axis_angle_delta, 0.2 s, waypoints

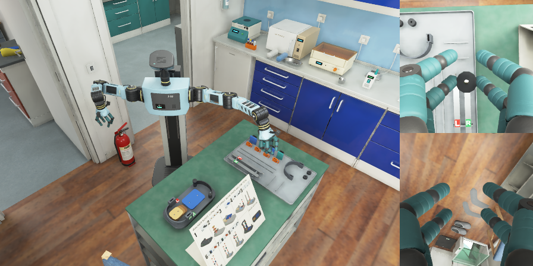R 252 -400 174, 0 0 -100, 26 97 0, 37, tips 19 -26 131, 19 27 131, -19 27 131, -19 -27 131. L 587 639 281, 35 35 -87, 71 -71 0, 20, tips 18 18 131, 19 -18 131, -19 -18 131, -19 19 131. Base. Camera 1598 281 1314, -74 -2 -67, -3 100 -1

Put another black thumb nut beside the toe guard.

right position: 0.0 0.1 0.0; gripper: 3.7; thumb: 0.0 -0.1 0.0; index: 0.0 0.0 0.0; middle: 0.0 0.0 0.0; ring: 0.0 0.0 0.0
left position: 0.0 0.1 0.0; gripper: 2.0; thumb: 0.0 0.0 0.0; index: 0.0 0.0 0.0; middle: 0.0 2.2 -0.9; ring: 0.0 -2.3 -0.9
base: 1.2 -1.0 0.8
